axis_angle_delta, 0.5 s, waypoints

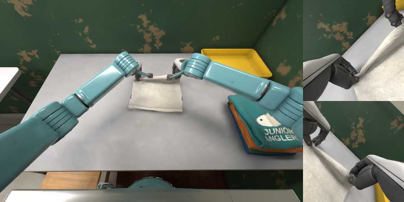R 615 -120 59, 14 3 -99, 99 7 15, 0, tips 14 43 122, 22 55 125, 5 56 124. L 635 68 24, 5 0 -100, -100 5 -5, 0, tips 15 -42 122, 20 -56 125, 5 -54 124. Base. Head 0 56. Camera 154 0 532, 56 0 -83, 0 -100 0

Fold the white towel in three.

right position: -1.4 0.0 0.7; rotation: 0.19 -0.91 0.38 3.0; thumb: 0.3 2.0 -1.0; index: -0.3 -1.5 -0.7; middle: 0.0 -0.7 -0.3
left position: -1.3 0.0 1.4; rotation: 0.10 -0.99 0.00 4.3; thumb: 0.3 -2.2 -1.0; index: 0.0 1.7 -0.7; middle: 0.0 0.5 -0.2
base: 0.0 0.0 0.0
head: 0.0 -0.1
